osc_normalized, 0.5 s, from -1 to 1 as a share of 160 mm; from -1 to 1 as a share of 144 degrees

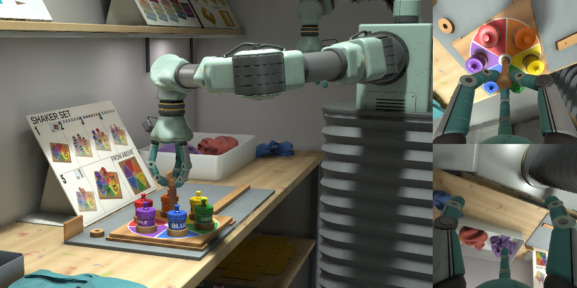R 408 -325 306, 0 0 -100, 0 100 0, 142, tips 0 -82 147, 71 41 147, -71 41 147. L 419 465 130, 0 0 -100, 21 -98 0, 22, tips 0 18 145, 16 -10 146, -17 -10 146. Base. Camera -368 1642 447, 49 -86 -16, -87 -50 0

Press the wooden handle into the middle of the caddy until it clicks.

[0.000, -0.006, -0.002, 0.000, 0.000, 0.000, -1.00, 0.000, 0.000, 0.000, 0.000, 0.000, 0.000, 0.000, 0.000, 0.000, -0.003, -0.005, -0.028, 0.000, 0.000, 0.000, 0.91, 0.000, 0.000, 0.000, 0.000, 0.000, 0.000, 0.000, 0.000, 0.000, 0.000, 0.000, 0.000]
